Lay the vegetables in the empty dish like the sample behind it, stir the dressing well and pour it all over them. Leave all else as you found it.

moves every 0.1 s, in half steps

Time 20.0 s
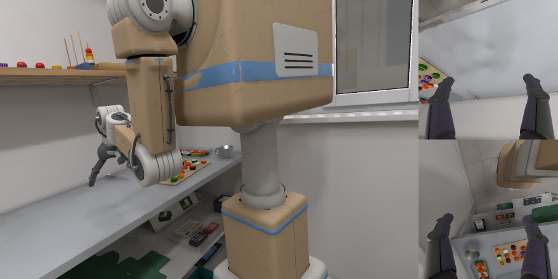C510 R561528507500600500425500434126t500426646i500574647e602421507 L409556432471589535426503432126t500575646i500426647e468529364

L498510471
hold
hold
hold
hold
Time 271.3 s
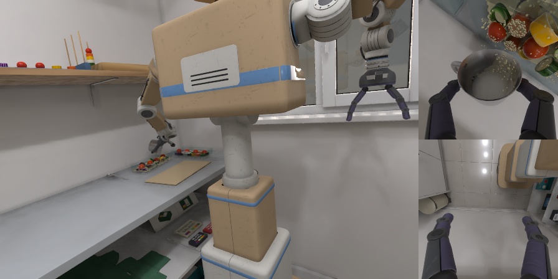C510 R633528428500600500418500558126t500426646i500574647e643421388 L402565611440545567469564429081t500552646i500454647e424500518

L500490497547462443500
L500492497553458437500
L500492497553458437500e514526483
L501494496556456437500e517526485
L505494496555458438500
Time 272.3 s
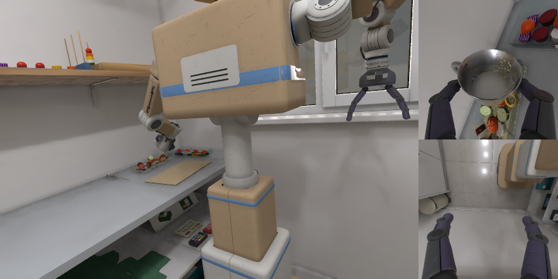C510 R633528428500600500418500558126t500426646i500574647e643421388 L419565607451550571573569502081t500552646i500454647e431514506

L625496470517506468500e521524473
L629500468517508465500e530526475
L624498472516508467500e538526477
L624498472516508467500e543528481
L624498472515508469500e546526483
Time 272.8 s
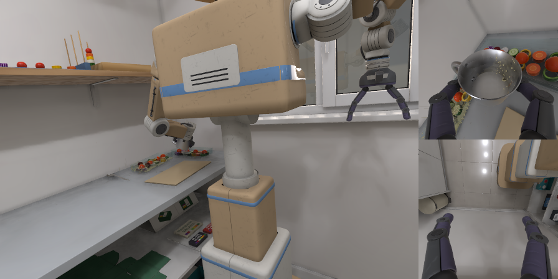C510 R634528428500600500418500558126t500426646i500574647e643421388 L453565601471551581590543505081t500552646i500454647e438521499

L625498470509510472500e547522484
L624498472506512475500e548520487
L624498472503514475500e548518490
L627500471503514475500e551516489
L627498471503516475500e553512491
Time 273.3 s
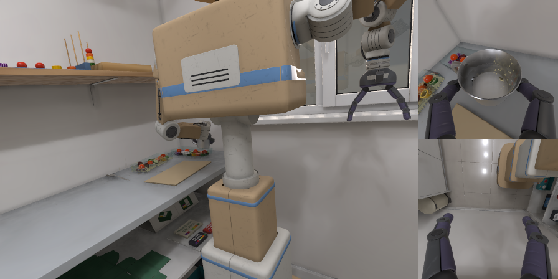C510 R634528428500600500418500558126t500426646i500574647e643421388 L486565594492552585598520497081t500552646i500454647e451526495

L624498472502516477500e554510489
L622502472502514477500e556508490
L613514474502512477500e555506492
L576544482501510484500
L534570490500506493500
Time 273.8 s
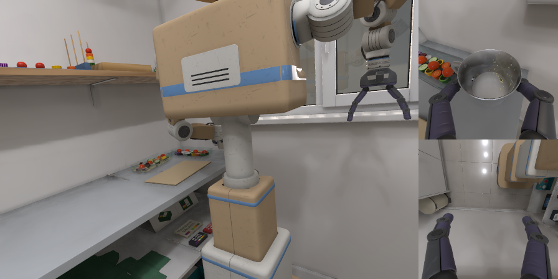C510 R634528428500600500418500558126t500426646i500574647e643421388 L516569588511550586599502487081t500552646i500454647e464528492

L508574496
L497560498
L494540498
L497520498
L496506499
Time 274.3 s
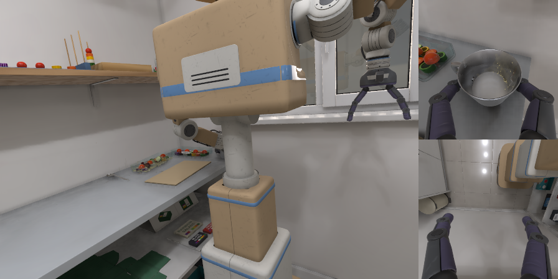C510 R634528428500600500418500558126t500426646i500574647e643421388 L517583587512550586599501486081t500552646i500454647e469528492

hold
hold
hold
hold
hold
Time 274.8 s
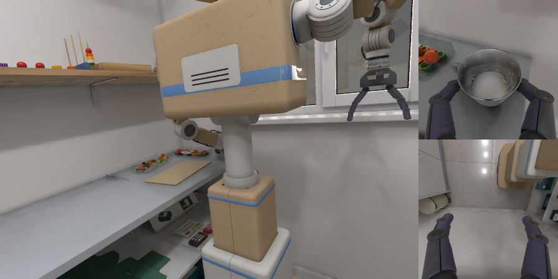C510 R634528428500600500418500558126t500426646i500574647e643421388 L517584587512550586599501486081t500552646i500454647e469528493

L496498499
L494498501
hold
hold
hold
